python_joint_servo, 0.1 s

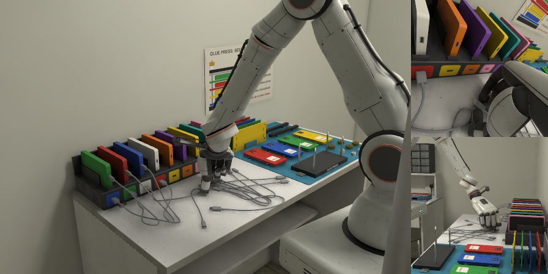R joints -16 28 122 -98 30 130, 627 83 -3, 9 8 -99, 81 -58 3, 9, tips 25 45 154, 25 89 156, 9 61 105, -14 57 94, -30 56 85. Torso joints 518. Base. Camera -317 684 572, 79 -51 -34, -55 -84 -2
arm.servo_j([-0.283, 0.481, 2.129, -1.708, 0.520, 2.262])
arm.gripper.move(0.009)
arm.move_thumb(0.025, 0.045, 0.154)
arm.move_index(0.025, 0.089, 0.156)
arm.move_middle(0.009, 0.061, 0.105)
arm.move_ring(-0.014, 0.057, 0.094)
arm.move_little(-0.030, 0.056, 0.085)
torso.move(0.518)
base.move(0.000, 0.000, 0.000)

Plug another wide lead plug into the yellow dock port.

arm.servo_j([-0.308, 0.498, 2.111, -1.655, 0.585, 2.259])
arm.gripper.move(0.002)
arm.move_thumb(0.024, 0.049, 0.154)
arm.move_index(0.025, 0.084, 0.156)
arm.move_middle(0.009, 0.062, 0.106)
arm.move_little(-0.030, 0.056, 0.084)
